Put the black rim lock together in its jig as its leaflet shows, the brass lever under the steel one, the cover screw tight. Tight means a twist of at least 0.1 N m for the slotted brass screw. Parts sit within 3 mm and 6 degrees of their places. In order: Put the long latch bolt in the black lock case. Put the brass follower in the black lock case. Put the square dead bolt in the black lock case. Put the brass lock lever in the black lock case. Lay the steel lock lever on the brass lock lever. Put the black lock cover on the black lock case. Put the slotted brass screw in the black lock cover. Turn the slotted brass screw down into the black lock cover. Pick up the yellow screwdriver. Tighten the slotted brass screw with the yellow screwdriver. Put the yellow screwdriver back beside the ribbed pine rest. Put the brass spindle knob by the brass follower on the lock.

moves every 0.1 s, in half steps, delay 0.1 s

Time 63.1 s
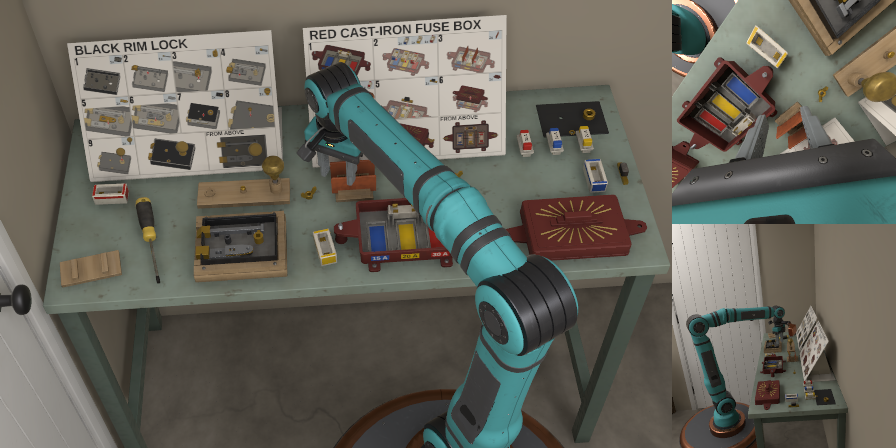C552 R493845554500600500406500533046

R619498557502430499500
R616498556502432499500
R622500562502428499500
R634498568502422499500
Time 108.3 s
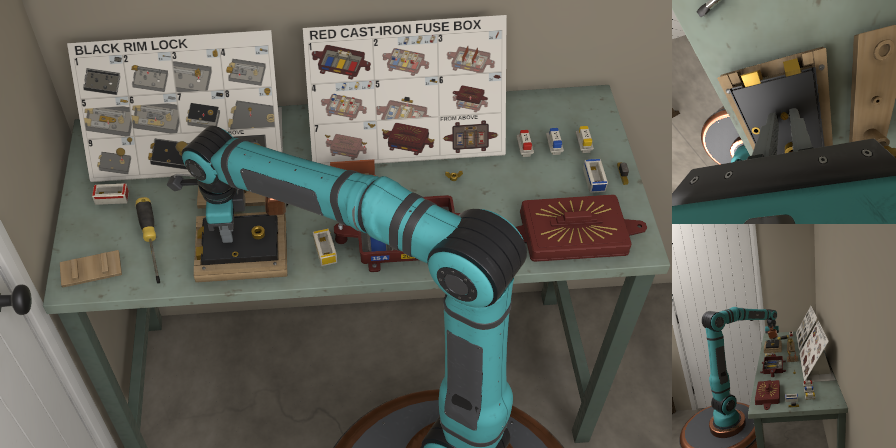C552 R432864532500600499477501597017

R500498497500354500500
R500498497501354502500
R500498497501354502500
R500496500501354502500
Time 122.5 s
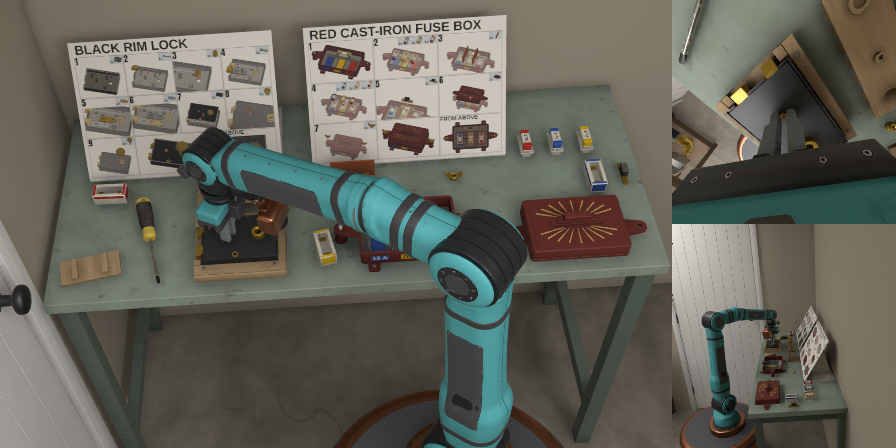C552 R432865532500600500539500592009

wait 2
R500498497498472501510
R500498497498440501508
R500498497498402501500
R502498499500376500500
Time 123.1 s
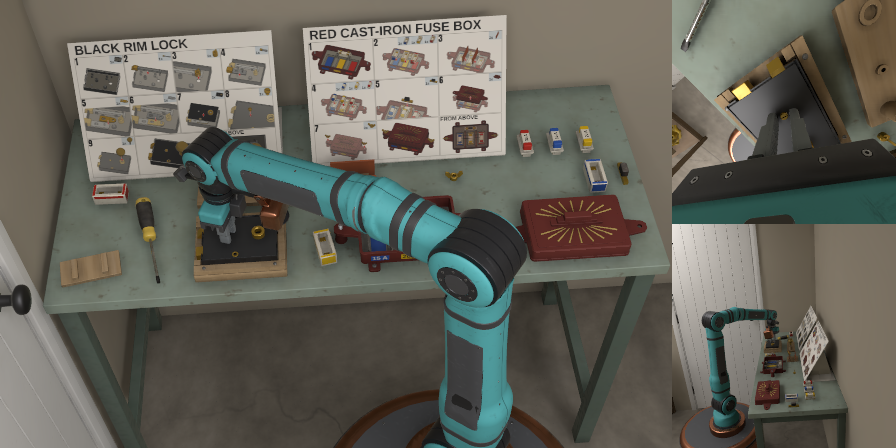C552 R432865532500600500515500599017

R502498499500360500500
R502498499500352500500
R500498497500350500500
R499498498500348500500
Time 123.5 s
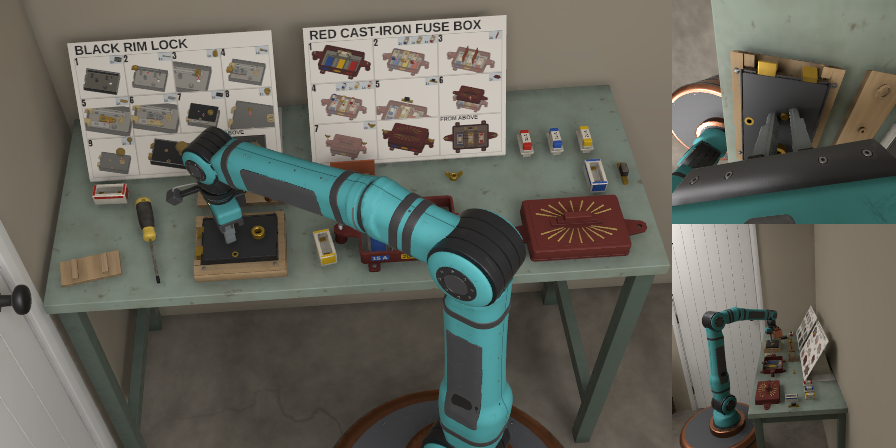C552 R432865532500600499441501581017

R499498498501348502500
R499498498501348502500
R502496499501348502500
R500496497500348500500
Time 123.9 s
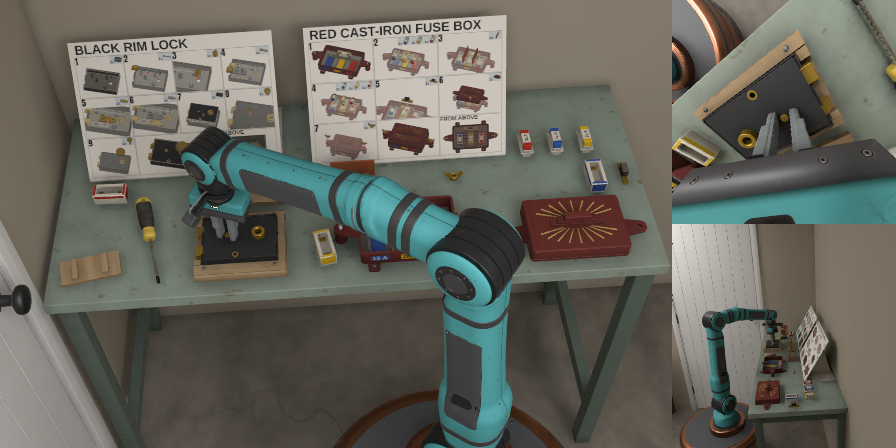C552 R432865533500600500401500510017

R500496497500348500500
R500498497498348501500
R500498497498350501500
R500498497498350501500
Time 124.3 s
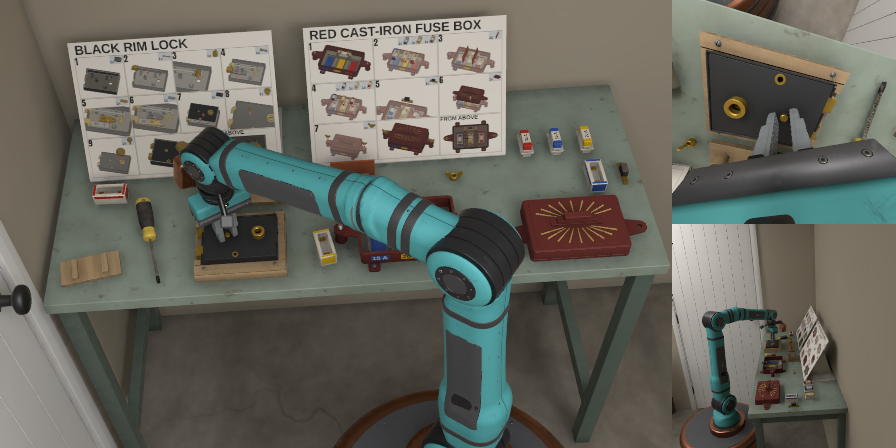C552 R431865532501600500426500433017

R500498497500350500500
R500498497500348500500
R502498496498348501500
R502498496498348501500
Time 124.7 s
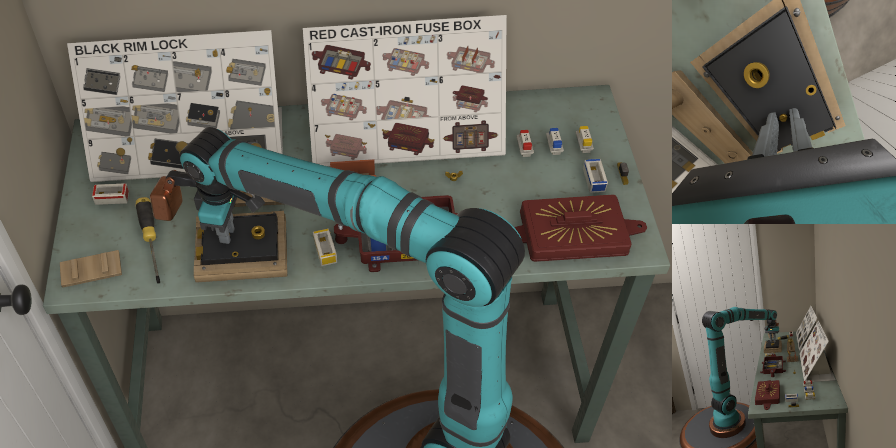C552 R431865532501600500499500400017

R502496496498348501500
R502496496498348501500
R502496496500348500500
R502498496500348500500
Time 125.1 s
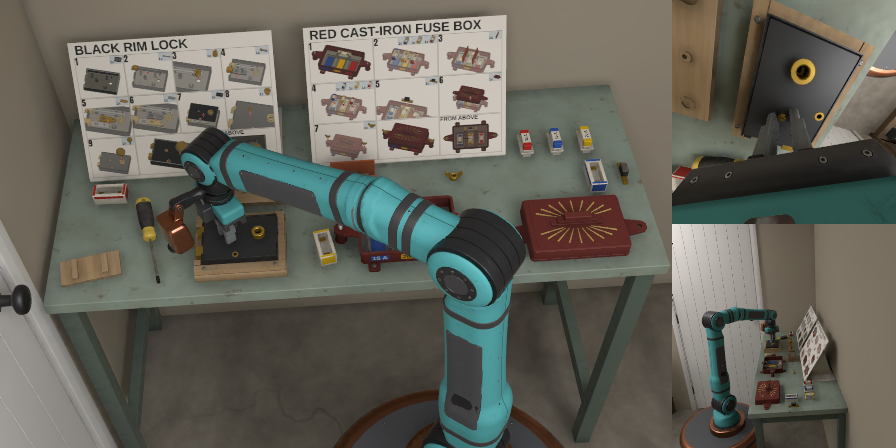C552 R431865532500600500573500432017

R503498498500350500500
R502498499500352500500
R502498499500368500500
R502498499500394500500
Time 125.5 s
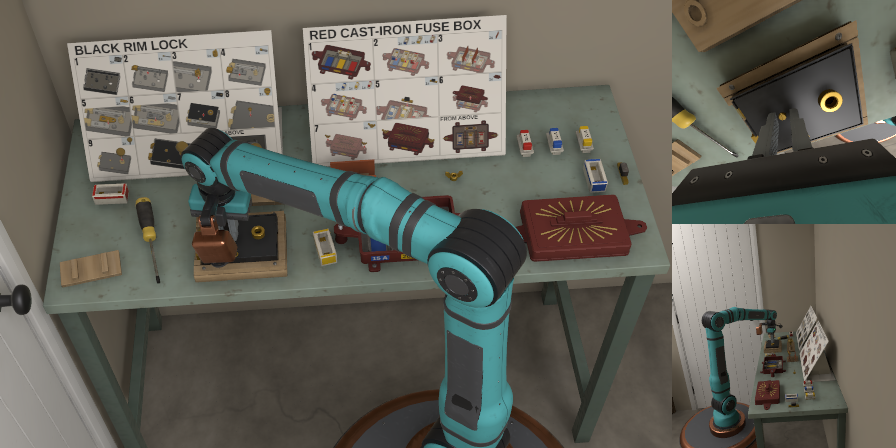C552 R432865532500600500600500497017

R500498497500454500500
R500496497500518500483
R500496497500580500500
R500496497500618500500
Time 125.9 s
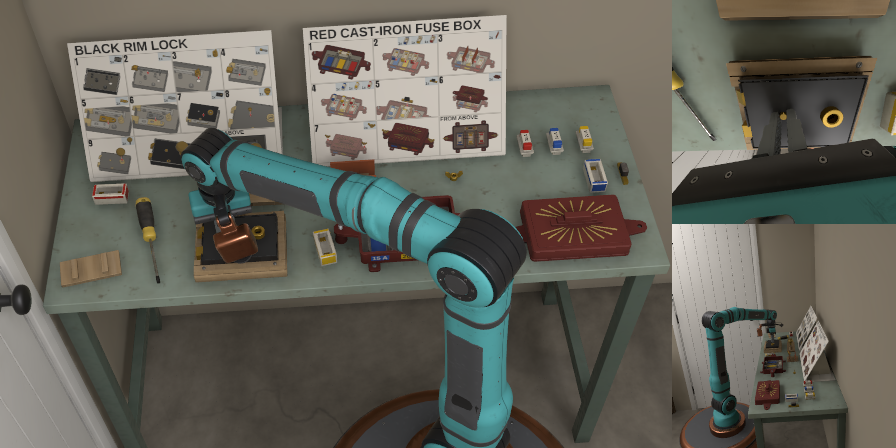C552 R432865532500600500598500520009

R500496497500640500500
R502496499500648500500
R502496499500652500500
R503496498500652500500
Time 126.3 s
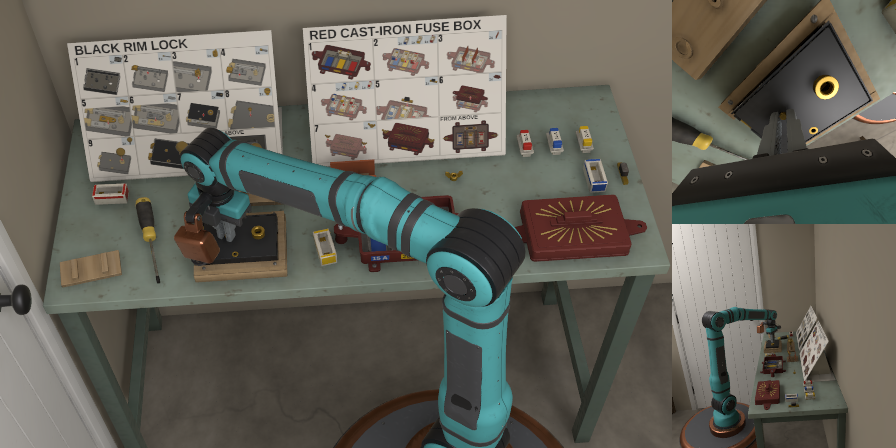C552 R431865532500600500580500440009

R503496498500652500500
R504496499502652499500
R506496498500652497500
R506496498499654498500
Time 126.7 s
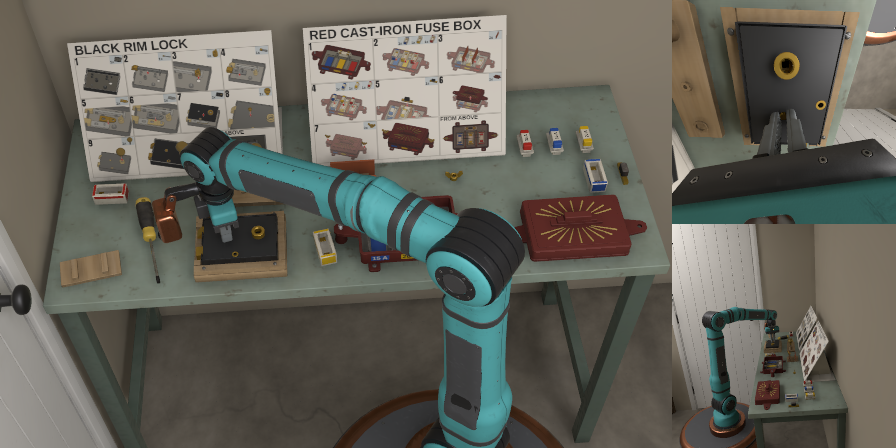C552 R431865533500600500510500401009

R506496498499654498500
R506496495499654498500
R506496495499652498500
R506496495499652498500
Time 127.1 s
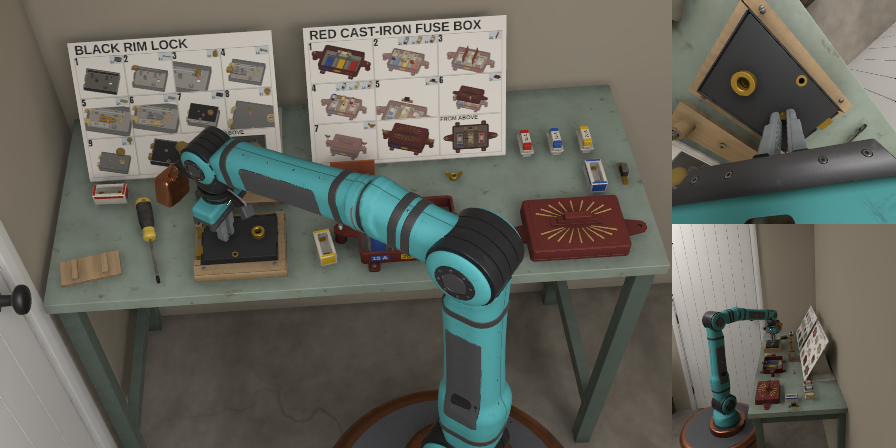C552 R431865533499600500433500426009

R506496495499652498500
R507496492499654498500
R507496492499654498500
R505496494499652498500
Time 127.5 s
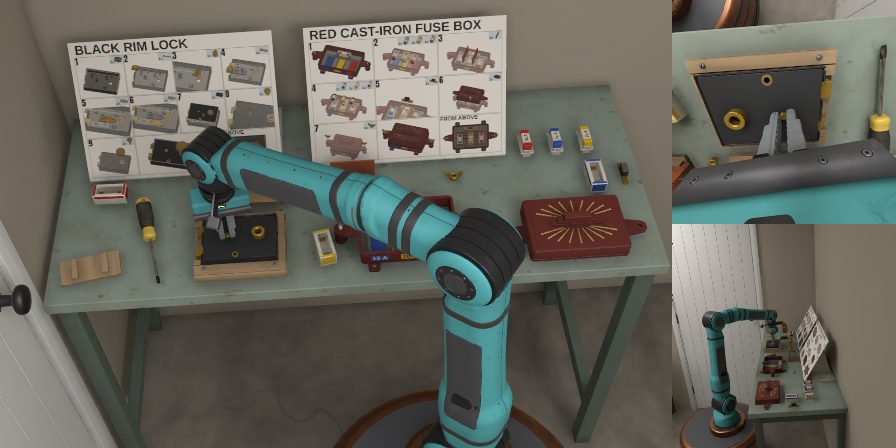C552 R431865533499600500400499500009

R504496492499652498500
R504496492499652498500
R504496492499652498500
R503496490499652498500
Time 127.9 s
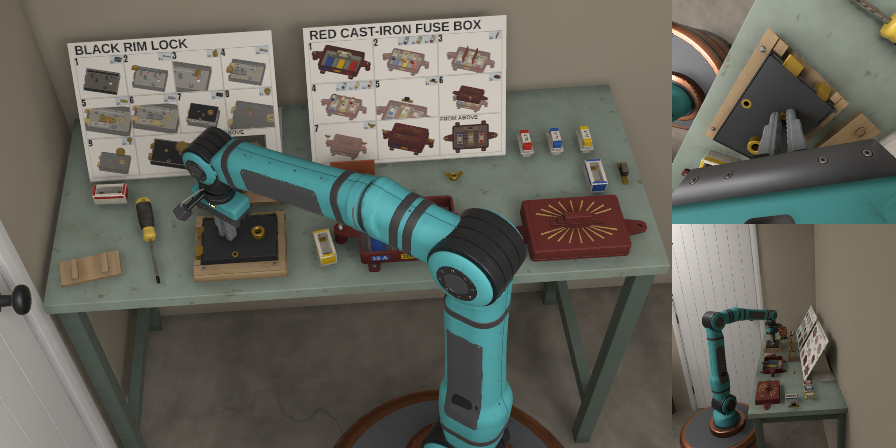C552 R432865533500600501425500566009

R501496492498652501500
R501496492498650501500
R501496492498634501500
R501496494498612501500
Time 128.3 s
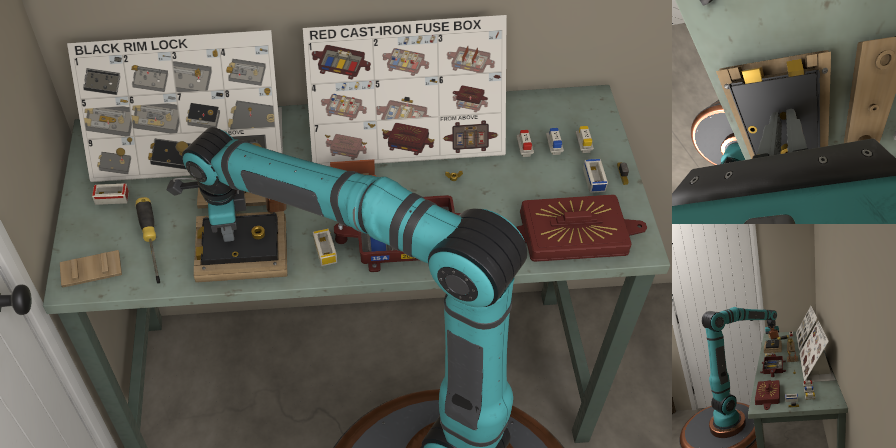C552 R432865533500600500497500600009

R501496494500574500500
R501496494500542500521
hold
hold
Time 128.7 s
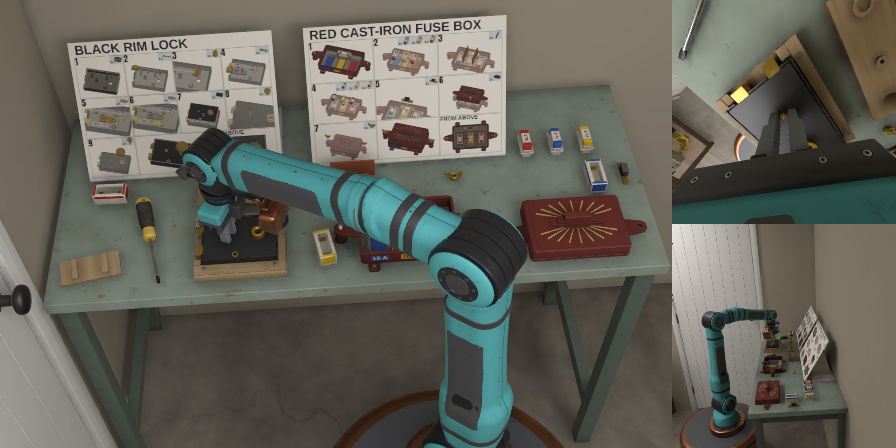C552 R432865532500600500538500593030

hold
hold
hold
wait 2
R500498500500470500487
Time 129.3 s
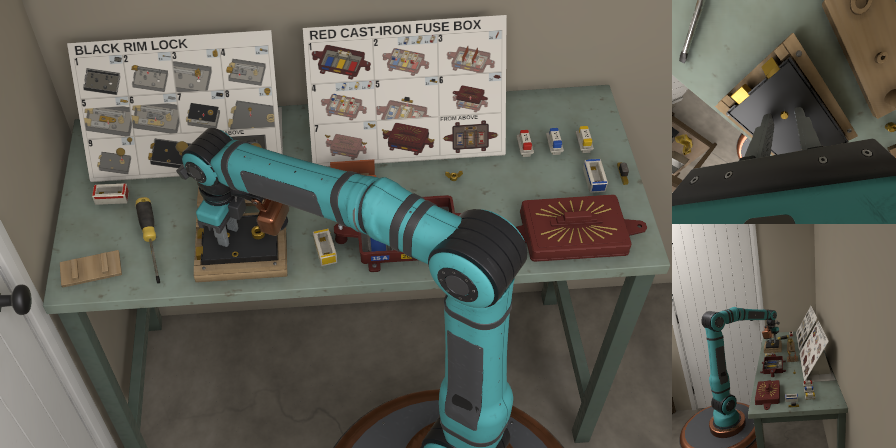C552 R432865532500600500538500592030

R500498500500440500500
R500498500500402500500
R500496500500376500500
R500496500500360500500
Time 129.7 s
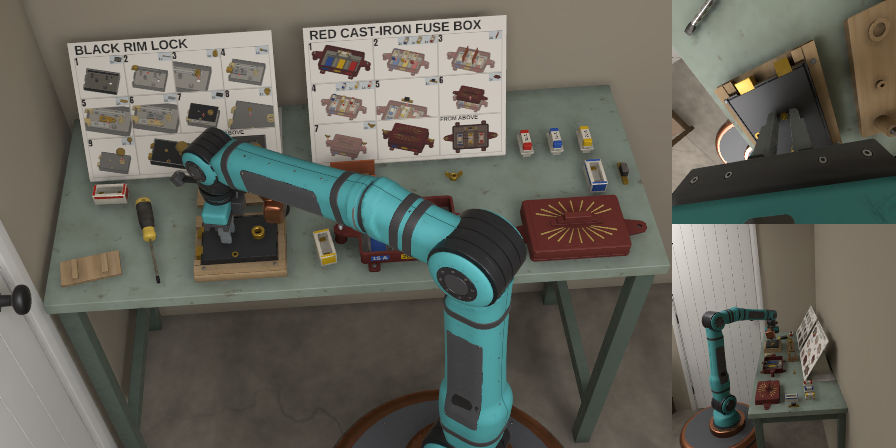C552 R432865532500600500496500600017

R498496501500352500500
R499498498500350500500
R499498498500350500500
R500498497500350500500
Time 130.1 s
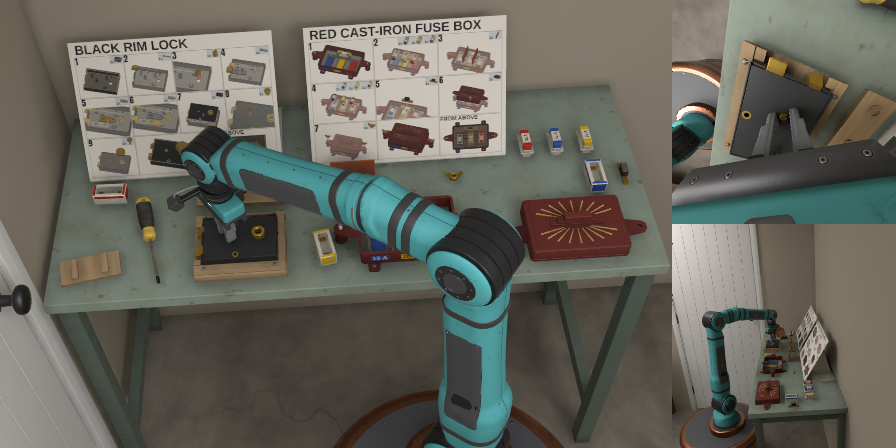C552 R431865533500600500432500573017

R502498499500350500500
R503498498500350500500
R503498498498350501500
R502498496498350501500
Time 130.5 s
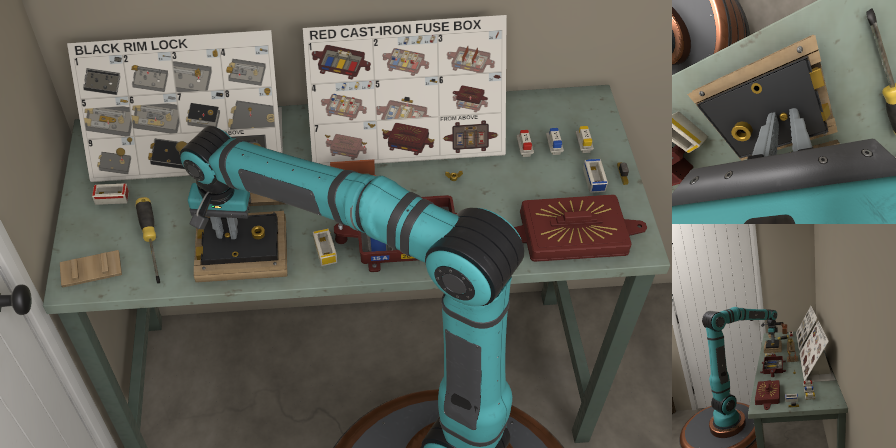C552 R431865533501600500400501500017

R500498497498350501500
R500498497500350503500
R502496499500350503500
R502496499501350502500
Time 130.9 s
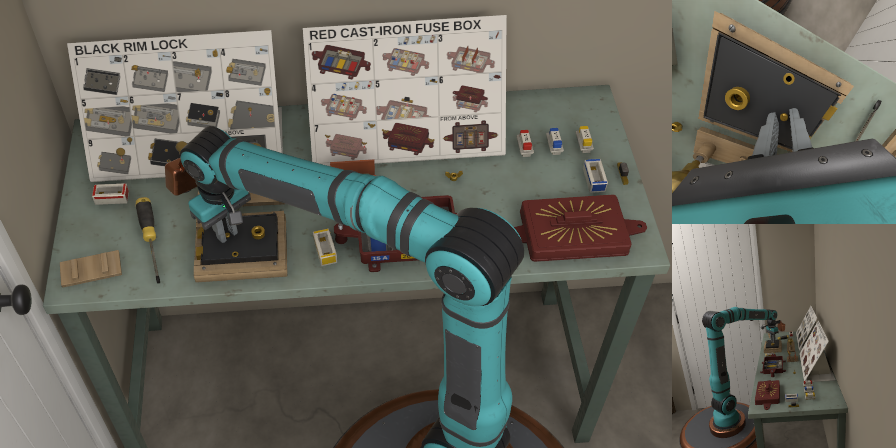C552 R431865533500600499440500420017

R502496499500350500500
R500498497500350500500
R500498497500348500500
R500498497498348501500
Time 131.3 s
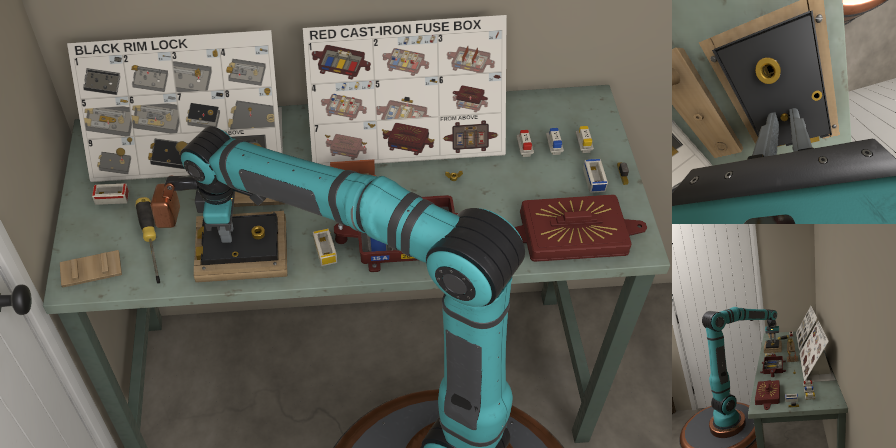C552 R431865533500600500518500402017

R502498499498350501500
R502498499498350501500
R502498499500350500500
R500496497500350500500
